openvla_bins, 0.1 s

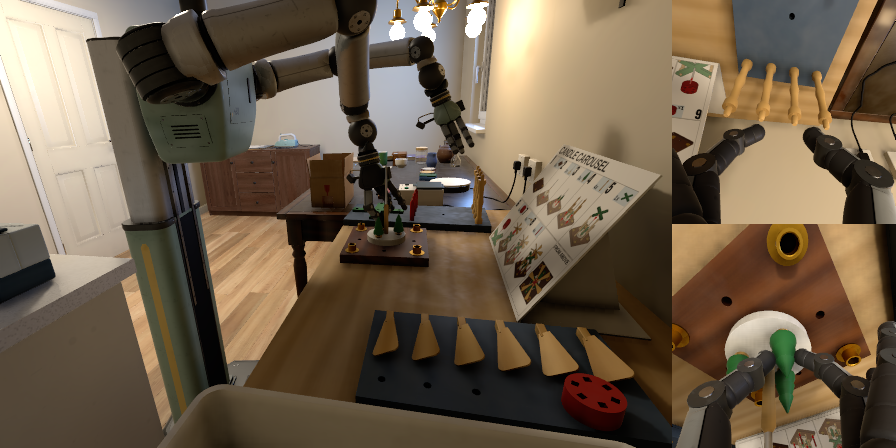R 127 -23 947, 24 95 21, 66 -32 67, 16, tips 0 -17 145, 23 87 141, 0 17 147, -23 85 142. L 388 -239 1058, 43 88 20, 21 -31 93, 34, tips 0 27 145, 23 -103 129, 0 -25 147, -23 -103 129. Base. Camera 371, -5 -95 -32

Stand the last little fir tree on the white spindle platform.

127 125 127 128 128 128 45 128 127 128 128 128 128 128 129 128 128 128 128 132 132 120 129 150 135 71 128 128 128 128 128 128 128 128 128 128 128 128 128 128 128
